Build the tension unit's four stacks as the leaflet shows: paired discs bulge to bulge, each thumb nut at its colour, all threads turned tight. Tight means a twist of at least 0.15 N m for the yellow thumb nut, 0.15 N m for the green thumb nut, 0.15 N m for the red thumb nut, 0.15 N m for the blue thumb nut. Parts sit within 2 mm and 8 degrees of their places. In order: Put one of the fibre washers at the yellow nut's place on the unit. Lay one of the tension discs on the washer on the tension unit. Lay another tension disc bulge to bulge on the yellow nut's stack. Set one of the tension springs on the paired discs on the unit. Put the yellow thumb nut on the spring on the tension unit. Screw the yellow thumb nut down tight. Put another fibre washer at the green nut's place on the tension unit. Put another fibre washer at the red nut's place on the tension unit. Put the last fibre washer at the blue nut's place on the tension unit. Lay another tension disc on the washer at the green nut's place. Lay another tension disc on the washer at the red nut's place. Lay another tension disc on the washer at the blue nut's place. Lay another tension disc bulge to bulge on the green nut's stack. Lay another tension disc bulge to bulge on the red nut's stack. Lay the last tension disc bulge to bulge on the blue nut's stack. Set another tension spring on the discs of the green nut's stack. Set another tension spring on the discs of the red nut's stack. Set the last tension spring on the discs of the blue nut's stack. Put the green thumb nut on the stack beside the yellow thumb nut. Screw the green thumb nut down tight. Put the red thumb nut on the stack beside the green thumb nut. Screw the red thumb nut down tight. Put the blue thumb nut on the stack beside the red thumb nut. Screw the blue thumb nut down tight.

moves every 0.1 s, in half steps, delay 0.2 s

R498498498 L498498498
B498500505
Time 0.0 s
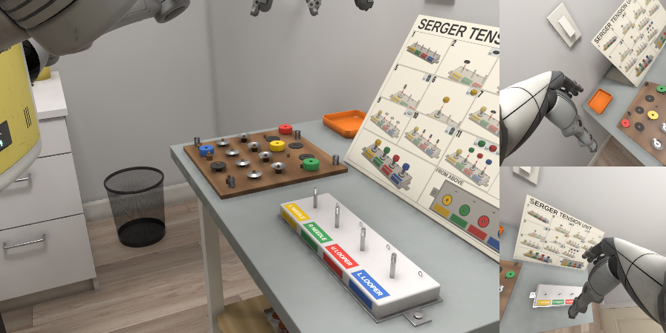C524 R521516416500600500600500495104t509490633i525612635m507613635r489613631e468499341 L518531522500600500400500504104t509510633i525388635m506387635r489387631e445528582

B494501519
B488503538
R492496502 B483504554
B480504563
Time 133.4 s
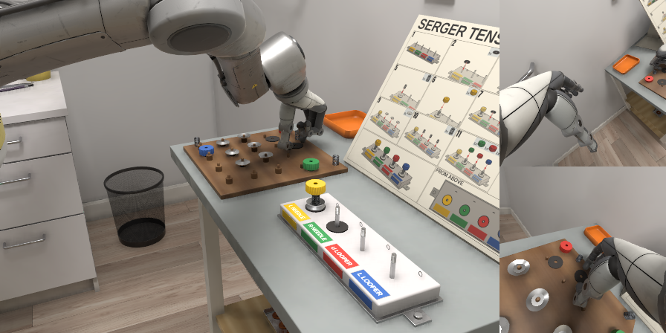C524 R522595490489599510566500575019t516526622i517575624m507547580r489543571e485510387 L477531563500600500403500476104t509510633i525388635m506387635r489387631e391528600

Rt500504500i500495500
Rt500504500
Rt500501500i500499500
Rt500503499i500497499m500500499r500500499
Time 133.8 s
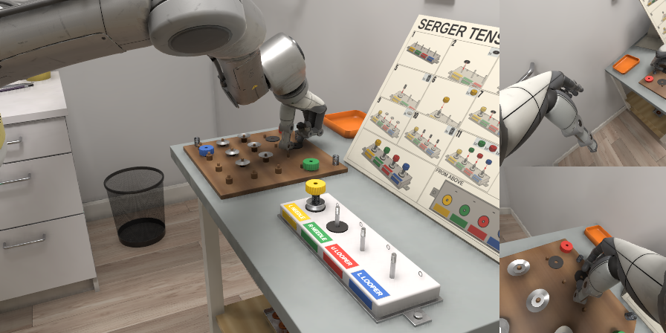C524 R522595490489599510566500575011t516531622i518569624m507547580r489543571e485511387 L477531562500600500403500476104t509510633i525388635m506387635r489387631e391528600

Rt500504499i501496498m500500496r500500497
Rt500505499i501495498
Rm500500496r500500497
R498492498m500500497r500500497
R498484498m500500497r500500497
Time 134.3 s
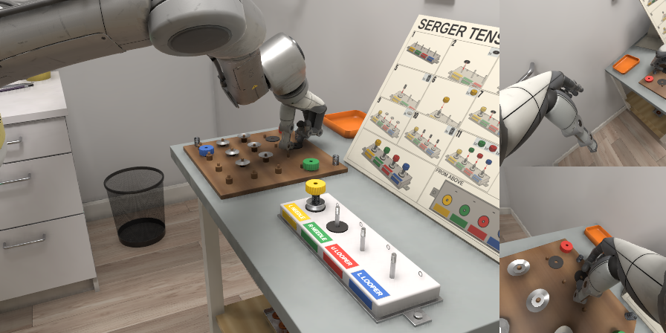C524 R522595490489599510566500575011t516531622i518569623m507547576r490543568e485511387 L477532563500600500403500476104t509510633i525388635m506387635r489387631e391528600

R500476498m500500497r500500497
R498472496e494476506
R499464486500500498500m500501497r500501498
R501460472
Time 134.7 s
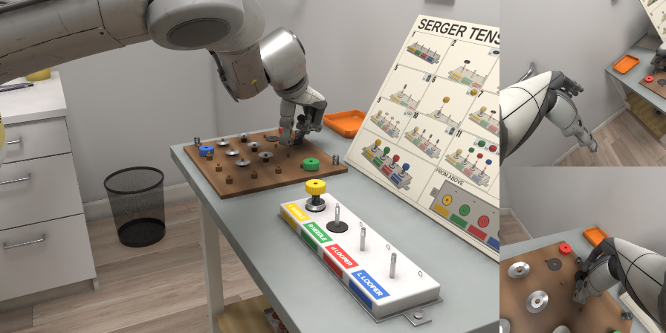C524 R522593490489599510566500575011t516531622i518569623m507547573r490543565e485509387 L477532562500600500403500476104t509510633i525388635m506387635r489387631e391528600

R506464446498500498500
R508474420r499502499
R511478397498502498500e479474429
R513480383496500496500e472474419
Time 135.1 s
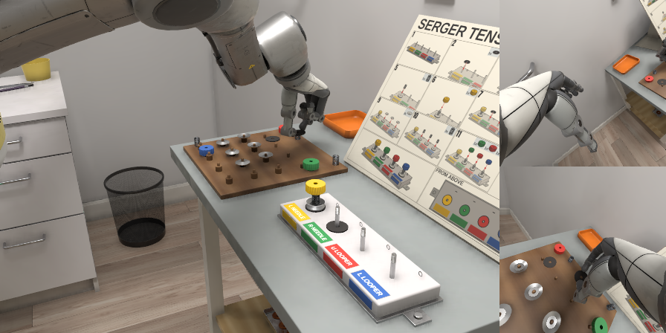C524 R523585483491599509566500575011t516531622i518569623m507548570r489544563e483503383 L477532563500600500403500476104t509510633i525388635m506387635r489387631e391528600

R514480375496500496500e466472417
R514480373496500498500e460474418
R516480373496500498500e459478424
R514484373496500498500e457484426
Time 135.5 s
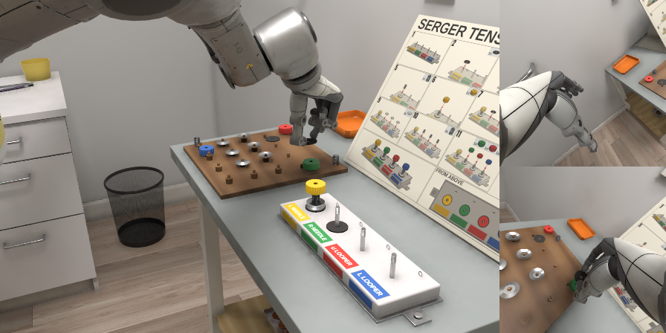C524 R526581459493600507567499575011t516531622i518569623m507548570r489546562e477497365 L477531562500600500403500476104t509510633i525388635m506387635r489387631e390528600

R514486373496500496500e455490426
R514490371e455498428
R516494371496500498500e455504434
R516496373496500498500e457510438
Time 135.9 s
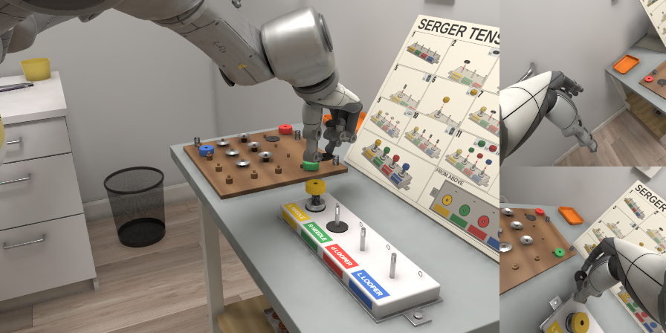C524 R529578433495600505567499575011t516531622i518569623m507548570r489546562e467494348 L477531562500600500403500476104t509510633i525388635m506387635r489387631e390528600

R514498375496502496500e457514442
R515498381496502496500e462516448
R511500395496500498500e468518457
R510500411496500498500e475514469
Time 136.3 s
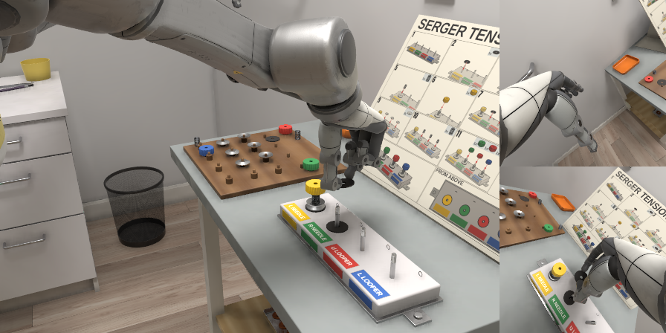C524 R533578408498600503567499574011t516531622i518569623m507548570r489546562e457495334 L477531562500600500403500476104t509510633i525388635m506387635r489387631e390528600

R507506432
R506510450
R503514474
R500514492498500498500
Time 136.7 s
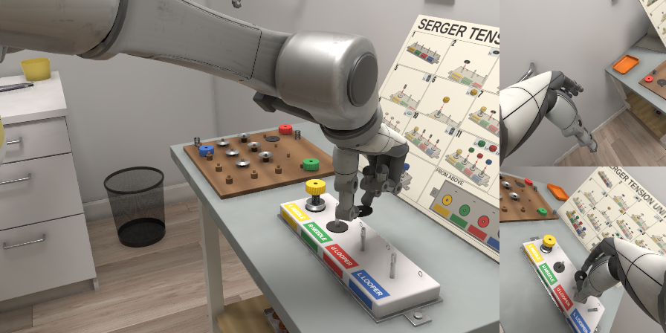C524 R535579391499600502567499574011t516531622i518569623m507548570r489546562e450499326 L477531562500600500403500476104t509510633i525388635m506387635r489387631e391528600

R498512500
hold
hold
Rt500506498i500496499
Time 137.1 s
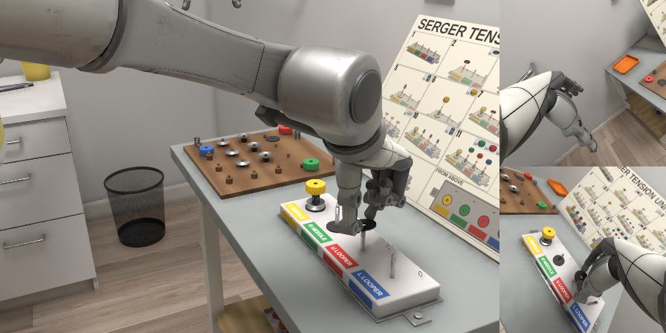C524 R535582388499600501567500574011t516531622i518569623m507548570r489546562e450500325 L477531562500600500403500476104t509510633i525388635m506387635r489387631e391528600

hold
hold
hold
hold
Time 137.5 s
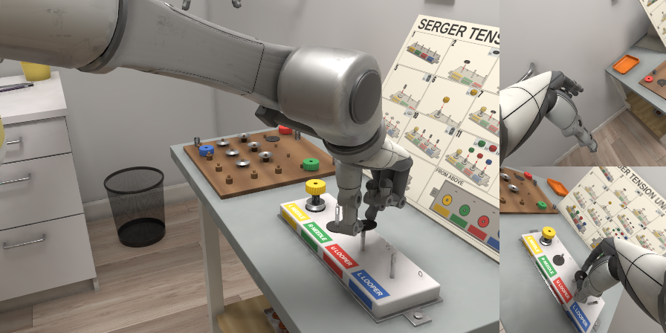C524 R535582388499600501567500574011t517532622i518570624m507548570r489546562e450500325 L477531562500600500403500476104t509510633i525388635m506387635r489387631e391528600

R496498502
R496498504
hold
hold
hold
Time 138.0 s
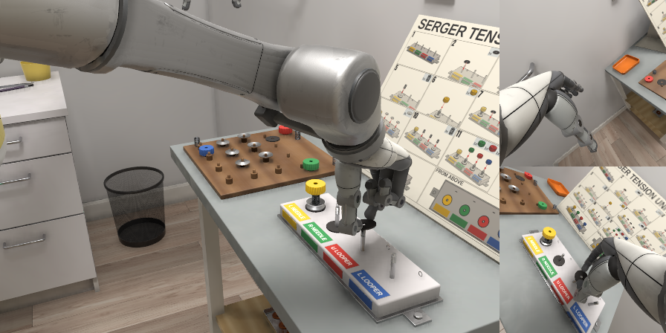C524 R535582389500600501567500574011t517532622i518570624m507548570r489546562e450500325 L477531562500600500403500476104t509510633i525388635m506387635r489387631e391528600

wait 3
R498500498506500502500t500505499i501494498
R500502498510500504500
R500504498508500504500
R498506498504500502500
